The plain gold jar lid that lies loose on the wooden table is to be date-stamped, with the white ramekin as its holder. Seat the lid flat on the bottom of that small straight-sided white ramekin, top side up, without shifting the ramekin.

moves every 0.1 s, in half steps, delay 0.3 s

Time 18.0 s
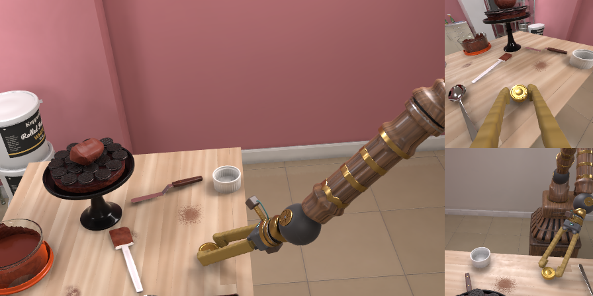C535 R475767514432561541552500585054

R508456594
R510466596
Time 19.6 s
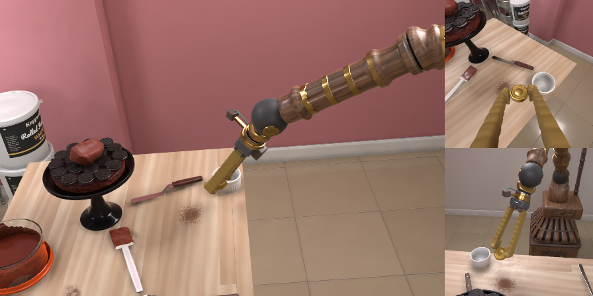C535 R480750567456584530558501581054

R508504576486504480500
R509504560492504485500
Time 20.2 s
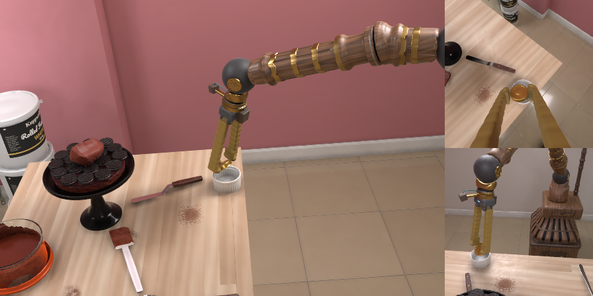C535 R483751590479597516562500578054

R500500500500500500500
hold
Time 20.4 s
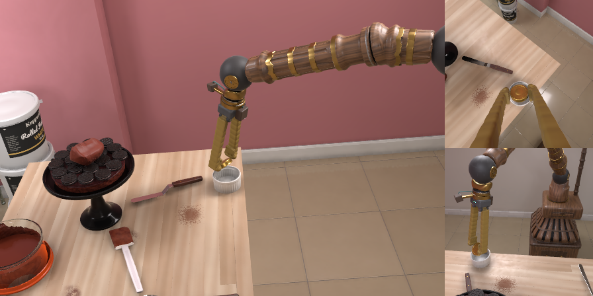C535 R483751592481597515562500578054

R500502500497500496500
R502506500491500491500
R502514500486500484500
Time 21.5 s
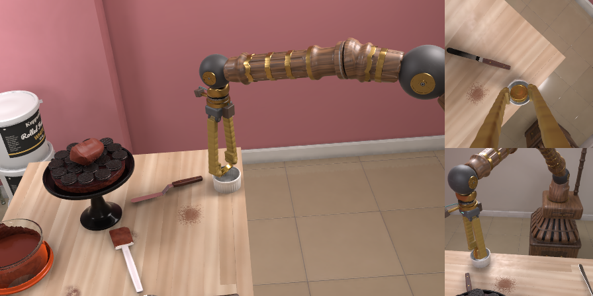C535 R483758593500600500563500578054

hold
hold
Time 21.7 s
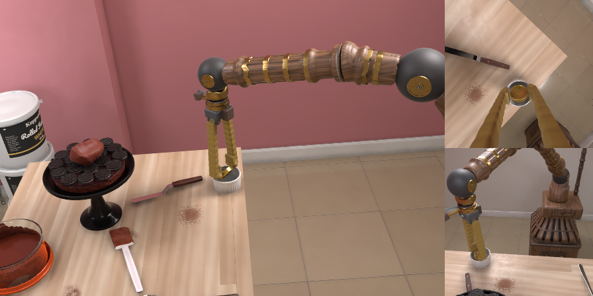C535 R483761593501600499563500578054

hold
R500500498500500500513
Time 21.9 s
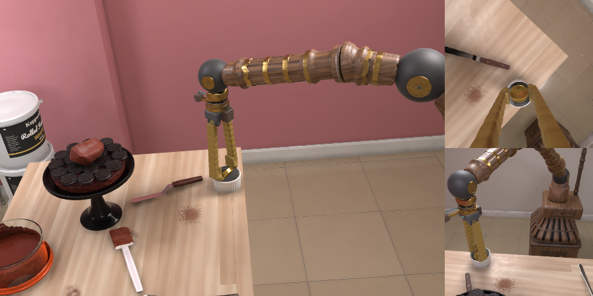C535 R483761593500600499563500578054

hold
hold
hold
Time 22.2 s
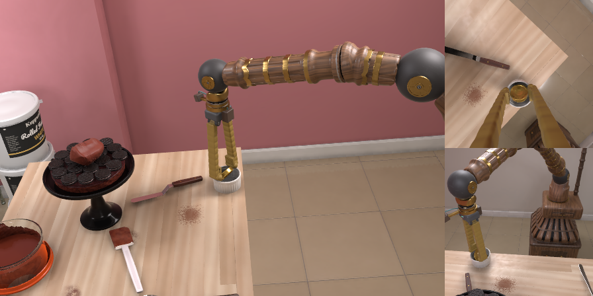C535 R483761593500600499563500578054

hold
hold
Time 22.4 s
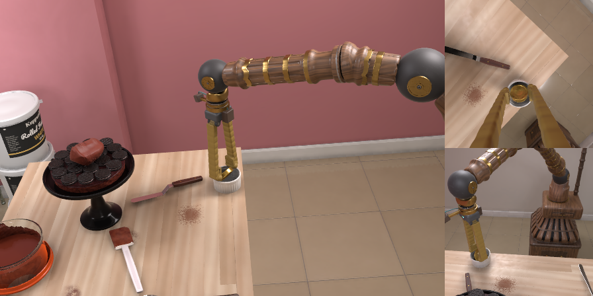C535 R483761593500600499563500578055

R500496500500500500504
R502486500502500502500
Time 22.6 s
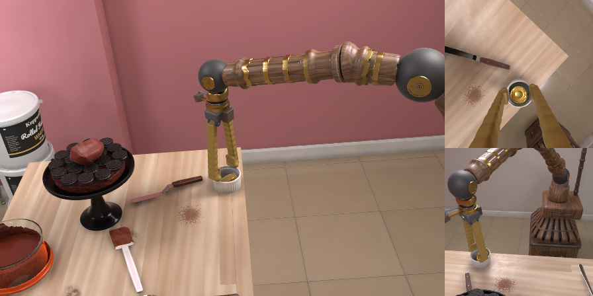C535 R483761593500600499563500578067

R502474500505500505504
R504464497511500511500
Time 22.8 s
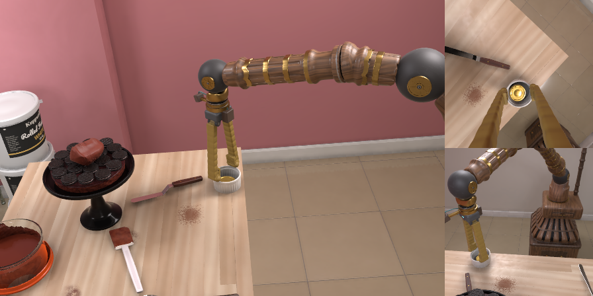C535 R483761593500600499563500578069

R507462495516500520506
R513456492519500525500
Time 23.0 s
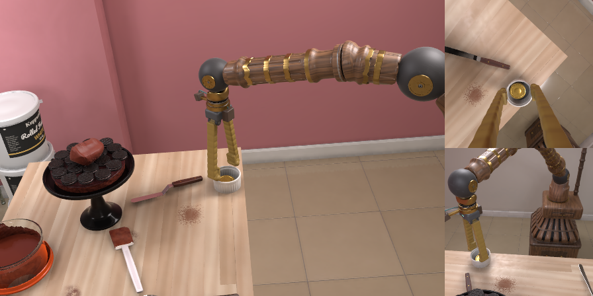C535 R484760593499600500563500578073

R518456486523500527508
R520456482525500527500
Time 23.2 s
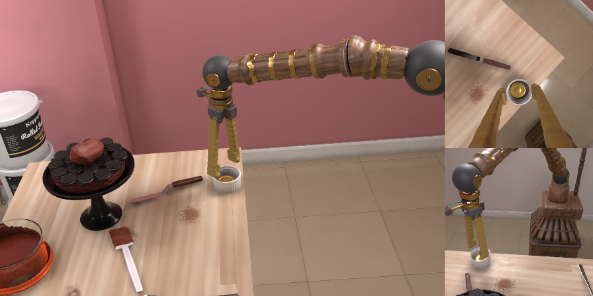C535 R484756592494600504563500578077

R525458479524498529508
R527462477523498529500
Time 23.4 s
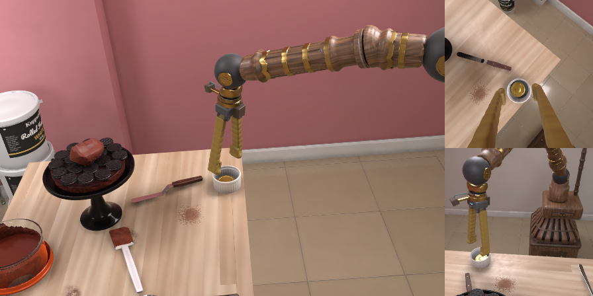C535 R485752592485598512563500578083

R529464477523500527506
R527470479521500525500
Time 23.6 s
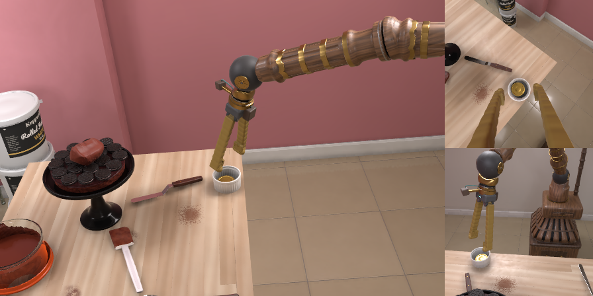C535 R488747590475595520563500578089

R523476481518500520500
R518482486512500516500
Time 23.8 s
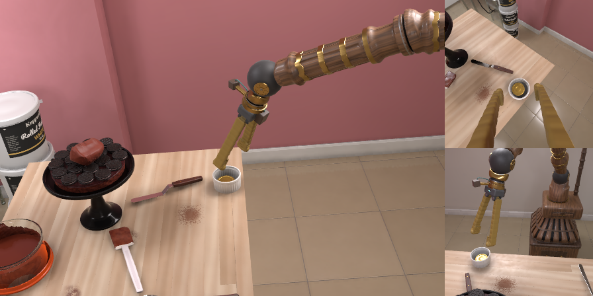C535 R491743587465589528562500578095

R513488490509500509500
R507494493503500504500
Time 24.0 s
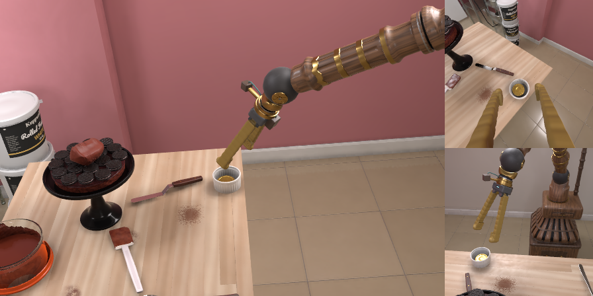C535 R494740585457583534562500578098

R502500496500500500503
R500500500500500500500
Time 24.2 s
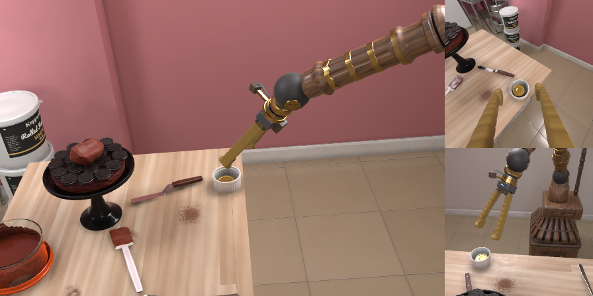C535 R495739584453580537562500578098

hold
hold
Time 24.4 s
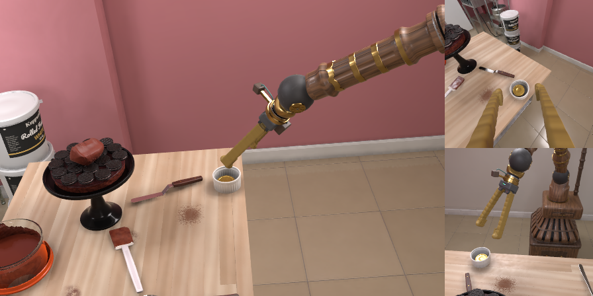C535 R496739583452579538562500578098

hold
hold
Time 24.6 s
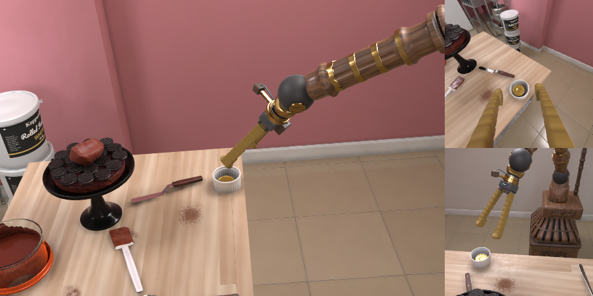C535 R496738583452579539562500578099

hold
hold
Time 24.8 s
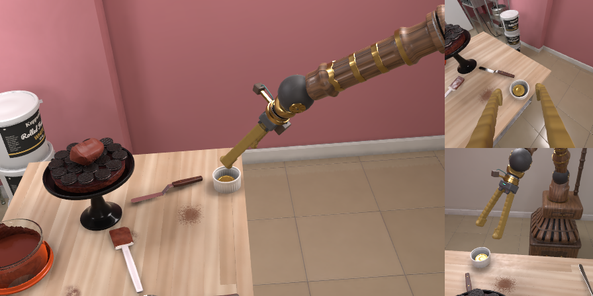C535 R496738583452579539562500578101

hold
hold
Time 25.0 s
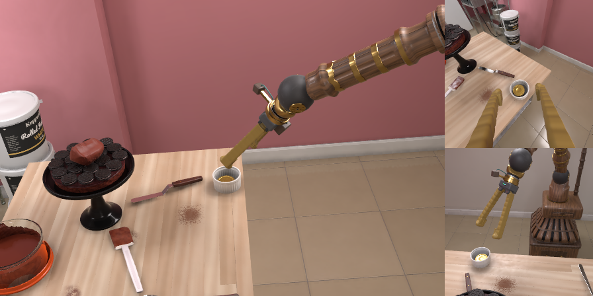C535 R496738583452579539562500578101

hold
hold
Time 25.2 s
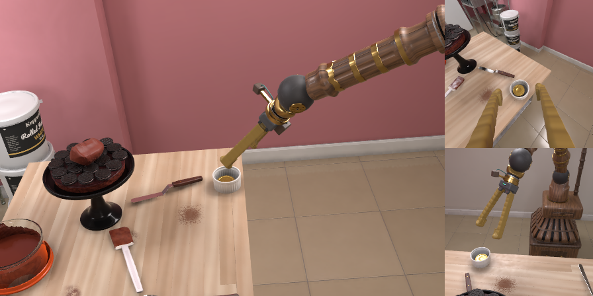C535 R496738583452579539562500578101

hold
hold
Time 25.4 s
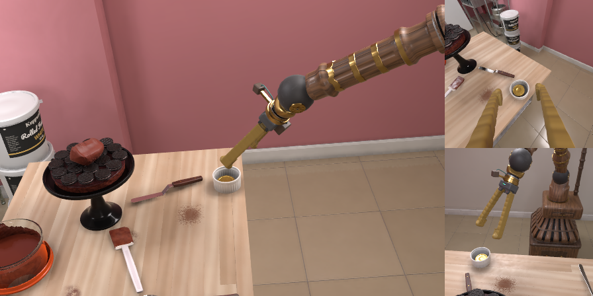C535 R496738583452579539562500578101

done
